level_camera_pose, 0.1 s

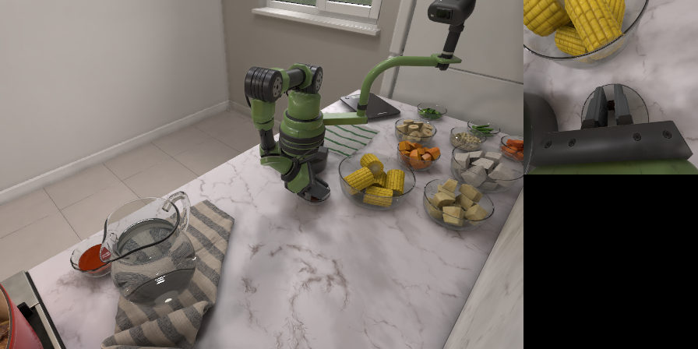R 157 557 652, 78 62 -2, -2 0 -100, 14. Camera 593, -1 61 79, 100 1 0
R539639413578562498498500400014

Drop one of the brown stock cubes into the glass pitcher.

R539635413579561498498500400013
